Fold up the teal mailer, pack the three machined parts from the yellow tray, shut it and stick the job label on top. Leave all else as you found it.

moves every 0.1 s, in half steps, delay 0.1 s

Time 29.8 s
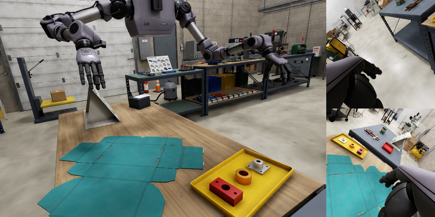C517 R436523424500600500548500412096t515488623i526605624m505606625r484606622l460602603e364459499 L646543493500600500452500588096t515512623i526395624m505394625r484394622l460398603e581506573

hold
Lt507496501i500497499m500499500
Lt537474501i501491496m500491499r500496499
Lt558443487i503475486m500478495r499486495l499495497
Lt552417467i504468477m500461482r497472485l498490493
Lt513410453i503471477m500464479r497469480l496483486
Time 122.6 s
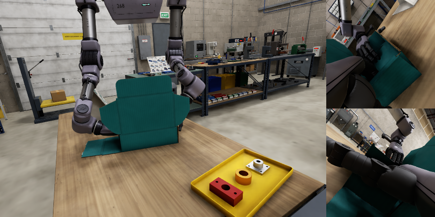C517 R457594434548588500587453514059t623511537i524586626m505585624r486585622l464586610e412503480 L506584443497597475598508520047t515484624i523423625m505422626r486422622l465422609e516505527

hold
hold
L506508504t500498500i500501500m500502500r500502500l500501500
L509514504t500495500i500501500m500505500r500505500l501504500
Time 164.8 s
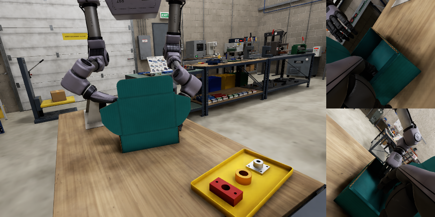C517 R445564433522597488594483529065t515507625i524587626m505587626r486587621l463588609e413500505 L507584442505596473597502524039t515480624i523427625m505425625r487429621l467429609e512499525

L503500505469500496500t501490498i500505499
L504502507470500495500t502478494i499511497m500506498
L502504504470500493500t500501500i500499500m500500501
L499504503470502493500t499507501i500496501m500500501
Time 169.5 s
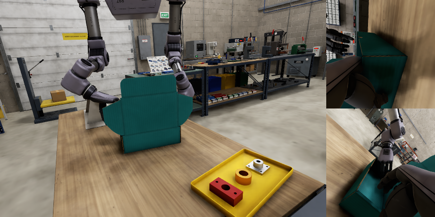C517 R445564432522597488594483529065t515507625i524587626m505587626r486587621l463588609e413500505 L508584442515570430597502522004t515461623i521442625m505442623r488443621l470444609e515496539

L500508500t501487495i499510497m500501500l500501500
L501510502t501489496i499508497m500501500r500502499l500502499
L503512501t501490496m500499500
L503514501t501491497i499507498
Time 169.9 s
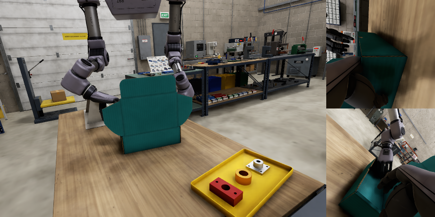C517 R445564432522597488594483529065t515507625i524587626m505587626r486587621l463588609e413500505 L508585442515570430597502523005t515462624i521443625m505442624r488443621l470444609e515496539

L503516501t502490497i500506498m500499500r500501500l500499500
R500500500 L503516501
L503516501t502491497
Li500506498
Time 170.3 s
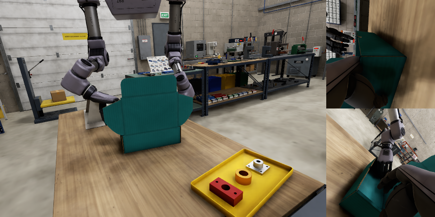C517 R445564432522597488594483529065t515507625i524587626m505587626r486587621l463588609e413500505 L508585442514571431597503523006t514463623i521442625m505441624r488443622l470443609e515496538

hold
Lt502492498
hold
hold
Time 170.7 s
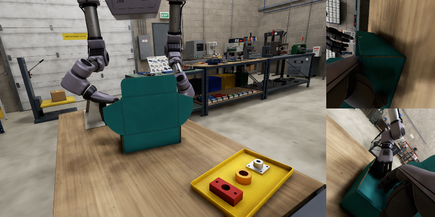C517 R445564432522597488594483529065t515507625i524587626m505587626r486587621l463588609e413500505 L508586442514571432597503523006t513463623i521442625m505441624r488443622l470443609e515496538

R505482502502500499500 Lt501495498i500503499r500501500
R508466503504498498500 L503508501t500499500i500501500r500501500
R508460503503496496500 L503504501t500501500i500499500r500499500l500499500
R510458502 L500496500495500498500m500499500
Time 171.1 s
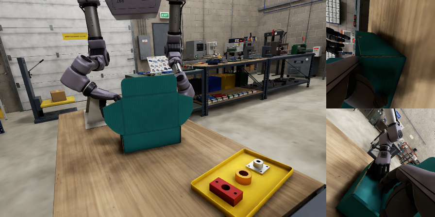C517 R446559433523597489594482530065t515507625i524587626m505587626r486587621l463588609e414500505 L508585442514572432597503523007t513463624i521441626m505441624r488443622l470443609e515496538

R510460502503498496500 L499476503501496502500t500501500i500499500m500498500r500498500l500498500
R510460502503496496500 L500456504508492507500i500499500
R507460501503496496500 L499448503517494512500t500504499i500496500m500495500r500496500l499497500
R509460500503498496500 L499450503522498513500t501509500i501491500m500491501r499491500l499494500
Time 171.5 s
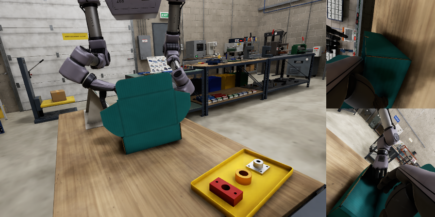C517 R448550433525596491592479532065t515507625i524587626m505587626r486587621l463588609e415500506 L508579443514575436596505527011t513466624i522440625m505439624r488441622l469440609e512495541

R511460499503498496500 L502454504527500513500t502514499i501489500m500488501r499488500l497487500
R511460499503496496500 L508454507530500512500t502515500i501488500m500487501r499488500
R509460500503496496500 L531452518531498504500t501512501i501488500m500487501r499487500l497485500
R508462503503496496500 L557452529529492499500t500511501i501488500m500488501r499489500
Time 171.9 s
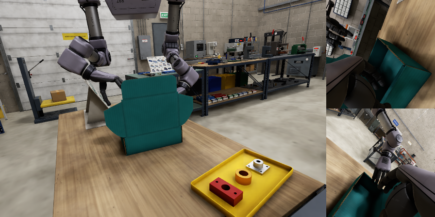C517 R450541433528596493591476534065t515507625i524587626m505587626r486587621l463588609e416500505 L509569445507588453595508529039t515480624i523428625m505425625r487428622l467428609e511494543

R509462504504498496500 L575454538525486496500t500510501i501488500m500488500r499488500l498488500
R510464502503498496500 L581458537523482497500t500510500i501490500m500490500r499490500l498490500
R506478499501498497500 L571468520518480500500m500494500
R502492499 L559478502513480503500m500499500
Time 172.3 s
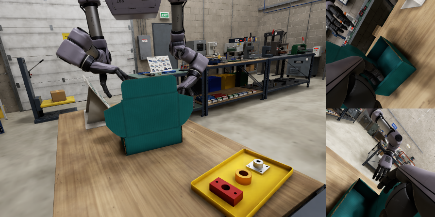C517 R453533434530595495590473535065t515507625i524587626m505587626r486587621l463588609e417500504 L525560454512595472592501540065t515492625i524414626m505411625r486414622l464413609e522493549

L556482478508480503500
L563484460508478503500
L564488445506478504500
L560488436504478503500
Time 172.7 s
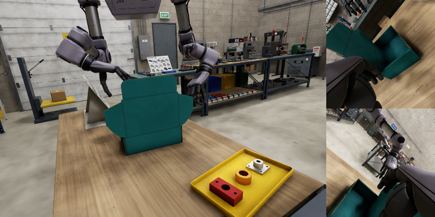C517 R452532434530595495590473535065t515507625i524587626m505587626r486587621l463588609e416500503 L538556448513597481584500554068t515495624i524412626m505411625r486412622l463412609e537492547

L554488435503480501500
L547488434503482501500
L538488434501484502500
L530488436501486502500
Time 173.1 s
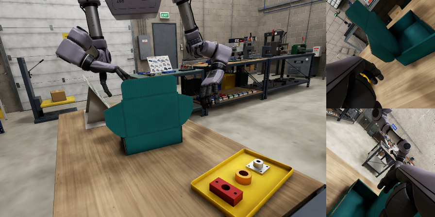C517 R452532434530595495590473535065t515507625i524587626m505587626r486587621l463588609e416500503 L551553433514598485574500567068t515495624i524412626m505411625r486412622l463412609e549494532

L527490433500486500500
L523488430500486500500
L518488428500488500500
L514488426502488499500
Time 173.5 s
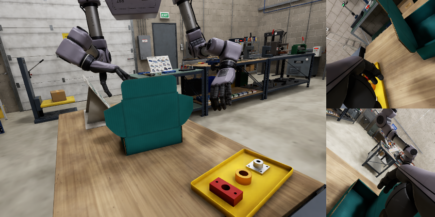C517 R452532434530595495590473535065t515507625i524587626m505587626r486587621l463588609e416500503 L556551420514598487568500573068t515495624i524412626m505411625r486412622l463412609e549496522

L511490425502488499500
L509488419500488500500
L506490419500488500500
L501490412500490500500
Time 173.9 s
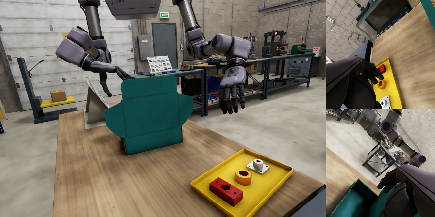C517 R452532434530595495590473535065t515507625i524587626m505587626r486587621l463588609e416500503 L559549403515598489561499579068t515495624i524412626m505411625r486412622l463412609e546496505

L495490411500490500500
L491488406500490500500
L487490403500492500500
L484490401498494501500
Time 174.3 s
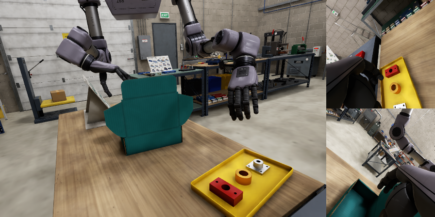C517 R452532434530595495590473535065t515507625i524587626m505587626r486587621l463588609e417500503 L558546380515599492555499584068t515495624i524412626m505411625r486412622l463412609e540491479

L477490397497494499500
L476492403499496498500
L482496437
hold
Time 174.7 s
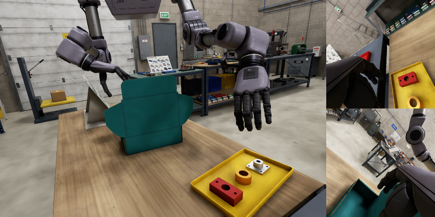C517 R452532433530595495590473535065t515507625i524587626m505587626r486587621l463588609e417500503 L553544361515599492552499585068t515495624i524412626m505411625r486412622l463412609e536478458

hold
L501502502
hold
hold
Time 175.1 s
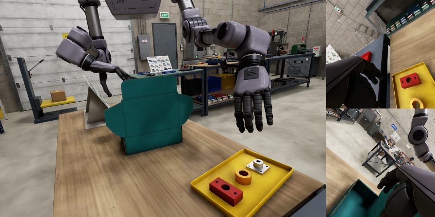C517 R452532434530595496590473535065t515507625i524587626m505587626r486587621l463588609e416500503 L553545361515598491552499585068t515495624i524412626m505411625r486412622l463412609e536478458

hold
R502500499
L501500502
hold
hold
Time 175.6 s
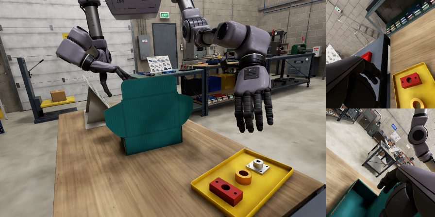C517 R453532434531595496590473535065t515507625i524587626m505587626r486587621l463588609e417500503 L554545361515598491552500585068t515495624i524412626m505411625r486412622l463412609e536479459

hold
L500500500500498500500
L502500499
B499500499
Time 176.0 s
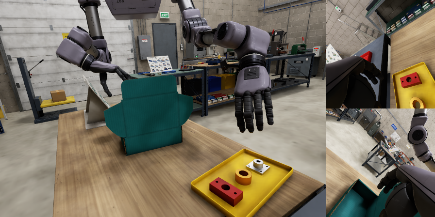C517 R453532434530595496590473535065t515507625i524587626m505587626r486587621l463588609e417500503 L554545361515598491552499586068t515495624i524412626m505411625r486412622l463412609e536479459

L504500500 B499500497
R500500500 L506500504 B499501496
L508500503500498500500 B499501496
L510500502 B498502496
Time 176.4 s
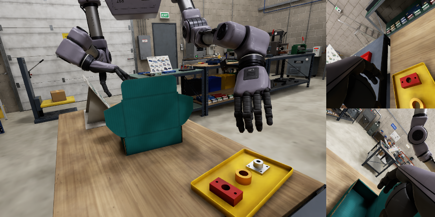C517 R452532434530595495590473534065t515507625i524587626m505587626r486587621l463588609e417500504 L553545361515598491552500585068t515495624i524412626m505411625r486412622l463412609e536479459

L510500502500498500500 B498502495
L511500504500496500500 B498502493
L513500503 B497502492
L513500504500498500500 B497502492
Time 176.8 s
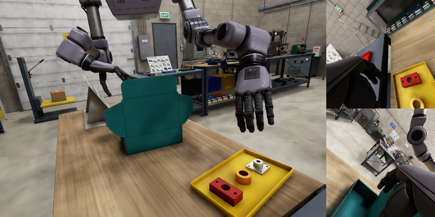C517 R451532436530595495591473532065t515507625i524587626m505587626r486587621l463588609e417500506 L554545361515598491552500586068t515495624i524412626m505411625r486412622l463412609e537479459

L518500504500496500500 B497502491
L517500503500496500500 B496502490
L518502504500496500500 B496503489
L521502507500494500500 B496503489
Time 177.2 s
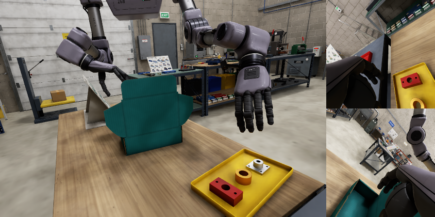C517 R449532438530595494592473530065t515507625i524587626m505587626r486587621l463588609e418500509 L553545361515598491552500586068t515495624i524412626m505411625r486412622l463412609e538479460

L525500505500494500500 B496504488
L522500504500496500500 B495504487
L523500506500496500500 B495504486
L526500507500494500500 B494504485
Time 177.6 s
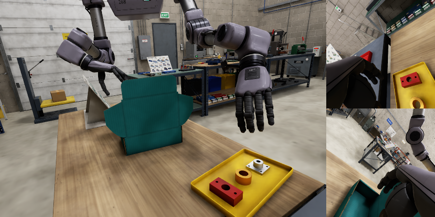C517 R448532440530595493593473526065t515507625i524587626m505587626r486587621l463588609e419500512 L554545361515598491552500586068t515495624i524412626m505411625r486412622l463412609e539480460

L526500507500492500500 B494504484
L528500506500492500500 B494504484
L528500506500494500500 B494504484
L532498506500494500500 B494505483
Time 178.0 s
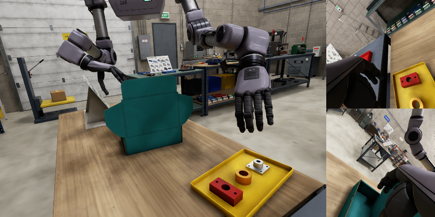C517 R446532444530595491594473522065t515507625i524587626m505587626r486587621l463588609e420500517 L554545361515599492551500586068t515495624i524412626m505411625r486412622l463412609e541481461

L533500508500494500500 B494505482
L533500508500492500500 B493505481
L533500508500492500500 B493505480
L534502510500492500500 B493505480
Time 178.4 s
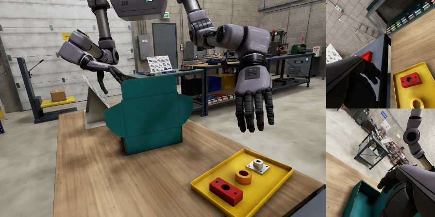C517 R443532449529595489595473516065t515507625i524587626m505587626r486587621l463588609e422500525 L554545361515599492552499586068t515495624i524412626m505411625r486412622l463412609e544481462

L536500509500492500500 B493506480
L536500509500492500500 B492506480
L538500508500492500500 B492506479
L538500510500490500500 B492506478
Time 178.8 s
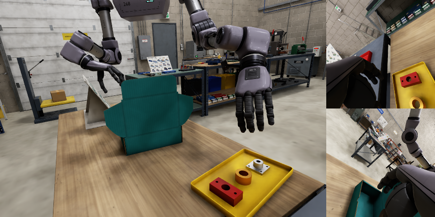C517 R442532454528595488596473511065t515507625i524587626m505587626r486587621l463588609e424500529 L554545361515599492552499586068t515495624i524412626m505411625r486412622l463412609e546482463

L538500510499490498500 B492506477
L541500511500490500500 B492506477
L540500509500492500500 B492506478
L542498508500492500500 B492506477
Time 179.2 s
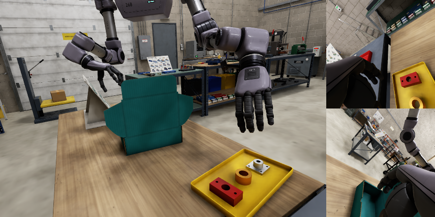C517 R439532459527595486596473504065t515507625i524587626m505587626r486587621l463588609e427500536 L554545361515599492551499586068t515495624i524412626m505411625r486412622l463412609e549482463

L542500512500490500500 B491506476
L541500511500490500500 B491507475
L541500511500490500500 B491507475
L543500510500490500500 B491507476
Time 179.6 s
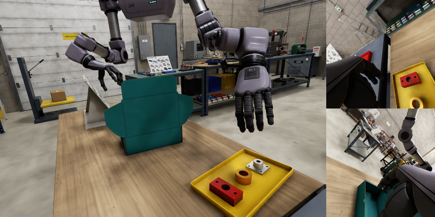C517 R438532466526595484596473496065t515507625i524587626m505587626r486587621l463588609e432500544 L554545361515598492551499586068t515495624i524412626m505411625r486412622l463412609e554483464

L543500510500490500500 B491507476
L544500512500490500500 B491507475
L544500512498490501500 B491507475
L544502512500490500500 B491507475
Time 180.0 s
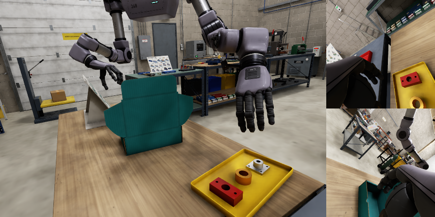C517 R437532472525595482596473490065t515507625i524587626m505587626r486587621l463588609e436500549 L554545361515598492551500586068t515495624i524412626m505411625r486412622l463412609e558483464

L544500512500490500500 B491506475
L545498509500490500500 B491506474
L544502512500490500500 B491507475
L544500512500490500500 B491507475
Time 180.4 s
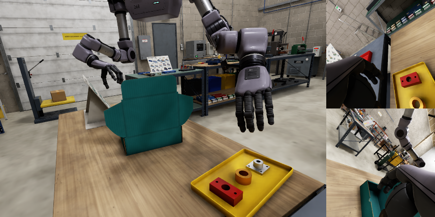C517 R435532479524595480595473482065t515507625i524587626m505587626r486587621l463588609e441500556 L554545362515599492551499586068t515495624i524412626m505411625r486412622l463412609e562483465

L544500512500490500500 B491507475
L543500510500490500500 B491507475
L543500510500490500500 B491507475
L546498511500490500500 B491507475
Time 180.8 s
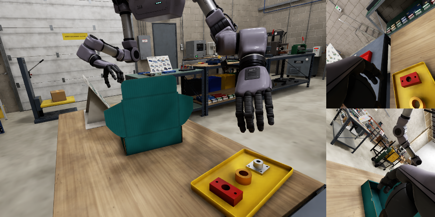C517 R435532486522595478593473474065t515507625i524587626m505587626r486587621l463588609e448500564 L554545361515599492551499586068t515495624i524412626m505411625r486412622l463412609e569482464

L544500512500490500500 B491507475
L543500510500490500500 B491507475
L541500511500490500500 B491506476
L541500511500490500500 B492506477
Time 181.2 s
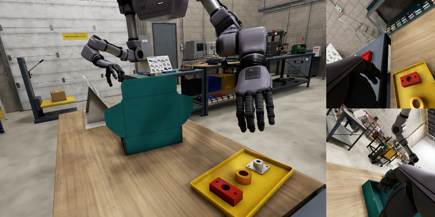C517 R436532492520595477591473468065t515507625i524587626m505587626r486587621l463588609e453500568 L555545361515599492551499586068t515495624i524412626m505411625r486412622l463412609e573481464

L541502511500490500500 B492506477
L540500509500492500500 B492507477
L538500510500492500500 B492506477
L540500509500490500500 B491506477
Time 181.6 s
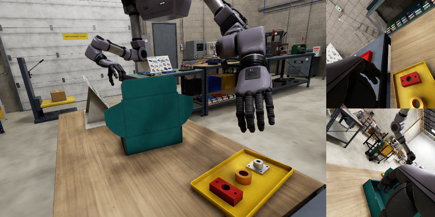C517 R436532498519595475588473462065t515507625i524587626m505587626r486587621l463588609e459500572 L555545361515598492551499586068t515495624i524412626m505411625r486412622l463412609e578479463

L538500510500490500500 B492506478
L538500510500492500500 B492506479
L536498509500492500500 B492506478
L537500511500492500500 B492506479
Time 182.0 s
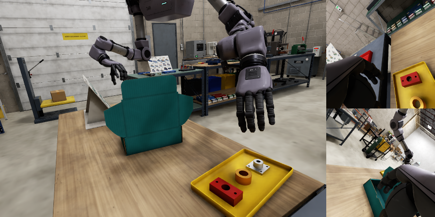C517 R437532504517595474586473456065t515507625i524587626m505587626r486587621l463588609e465500577 L555545361515598492551499586068t515495624i524412626m505411625r486412622l463412609e584477461

L534502510500492500500 B493506480
L534500505500492500500 B493505480
L532500506500492500500 B493505481
L531500509500494500500 B493505482
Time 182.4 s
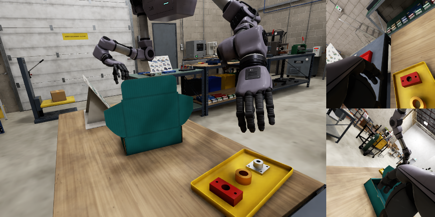C517 R439532510515595473582473450065t515507625i524587626m505587626r486587621l463588609e472500581 L554545361515598492551499586068t515495624i524412626m505411625r486412622l463412609e589473458

L533500508500494500500 B494505483
L530500507500494500500 B494505483
L528500506500494500500 B494504483
L528500506500494500500 B494504484
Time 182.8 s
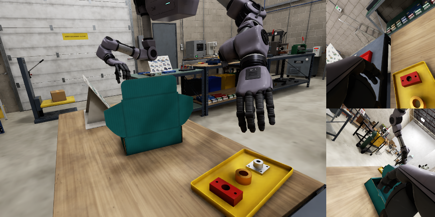C517 R440532514514595472580473447065t515507625i524587626m505587626r486587621l463588609e476500583 L555545361515598492551499586068t515495624i524412626m505411625r486412622l463412609e592471456

L526500507500494500500 B495504485
L525498505500494500500 B495504485
L523500506500494500500 B495504486
L521502507500494500500 B495503487
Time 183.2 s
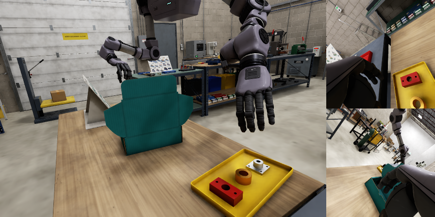C517 R441532518513595472577473443065t515507625i524587626m505587626r486587621l463588609e480500585 L555545361515598491551499586068t515495624i524412626m505411625r486412622l463412609e595468454

L521500505500496500500 B496503488
L518500504500496500500 B496503489
L517500503500496500500 B496503490
L518500504500496500500 B496503491
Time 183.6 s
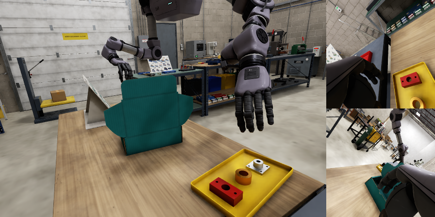C517 R442532521512595471575473440065t515507625i524587626m505587626r486587621l463588609e484500587 L554545361515598491551500586068t515495624i524412626m505411625r486412622l463412609e597465452

L515500504500496500500 B497502491
L514500502500496500500 B497502492
L511500504 B498502493
L513500503500498500500 B498502494
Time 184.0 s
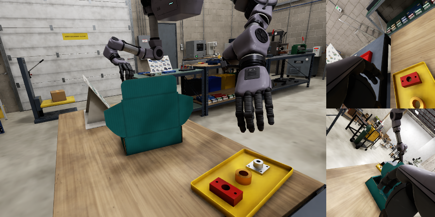C517 R443532523511595471574473438065t515507625i524587626m505587626r486587621l463588609e487500588 L554545361515598491551500586068t515495624i524412626m505411625r486412622l463412609e598463450

L510500502 B498501495
L508500503500498500500 B498501496
L505500502 B499501496
hold
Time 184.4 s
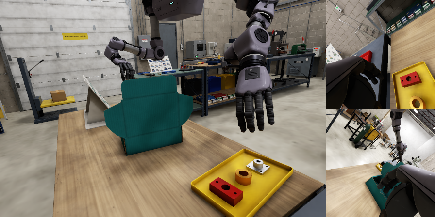C517 R444532524510595471573473437065t515507625i524587626m505587626r486587621l463588609e489500588 L555545362515598491551500586068t515495624i524412626m505411625r486412622l463412609e599461448

L502500499 B499500498
L503500501
L503500501500498500500
hold
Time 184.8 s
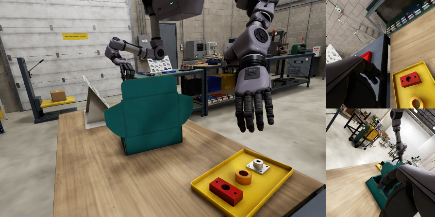C517 R444532525510595471573473437065t515507625i524587626m505587626r486587621l463588609e489500588 L555545362516598491551500586068t515495624i524412626m505411625r486412622l463412609e599461448

hold
hold
R500502500
R500510500e500510500 L500510500e500510500
R500524500e500526500 L500524500e500524500
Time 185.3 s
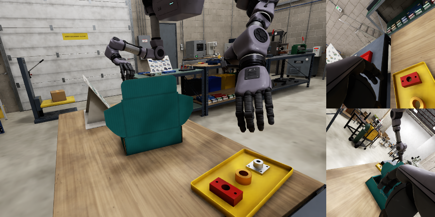C517 R444533524510595471573473437065t515507625i524587626m505587626r486587621l463588609e489500588 L554545361515598491551500586068t515495624i524412626m505411625r486412622l463412609e599461448

R500538500e500538500 L500540500e498540501
R500548500e500542500 L500550500e495552503
R500550500e501542502 L500552500e494552505
R500544500e501540502 L500544500e498544501
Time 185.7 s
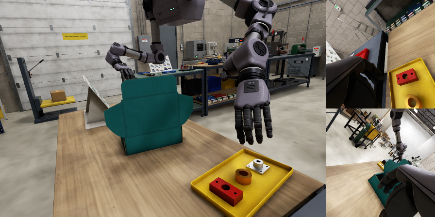C517 R444542524510595471573473437065t515507625i524587626m505587626r486587621l463588609e489507588 L555555362515598491551500586068t515495624i524412626m505411625r486412622l463412609e599470449

R500542500e500540500 L500540500e500540500
R500540500e500540500 L500538500e500540500
R500538500e500540500 L500538500e502538499
R500540500e500542500 L500540500e502540499
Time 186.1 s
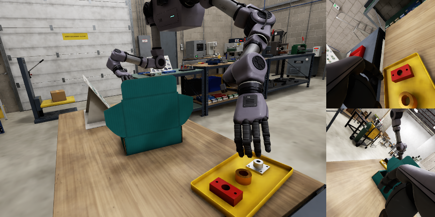C517 R444551524510595471573473437065t515507625i524587626m505587626r486587621l463588609e489516588 L555564362516598491551500586068t515495624i524412626m505411625r486412622l463412609e598479449

R500532500e500542500 L500532500e504532496
R500520500e500534500 L500520500e508520494
hold
hold
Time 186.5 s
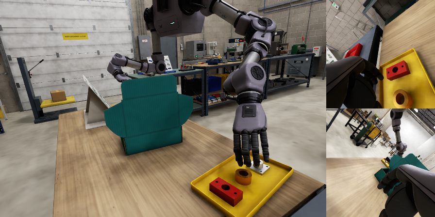C517 R444557524510595471572473437065t515507625i524587626m505587626r486587621l463588609e489524588 L555570362516598491551500586068t515495624i524412626m505411625r486412622l463412609e599486448

hold
L498502501
hold
L498516501
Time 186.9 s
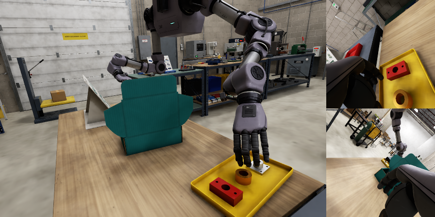C517 R444557524510595471573473437065t515507625i524587626m505587626r486587621l463588609e489525588 L554569361515598491551500586068t515495624i524412626m505411625r486412622l463412609e599486448

L494550505
L491572509501502502500
L492574506
L497554499
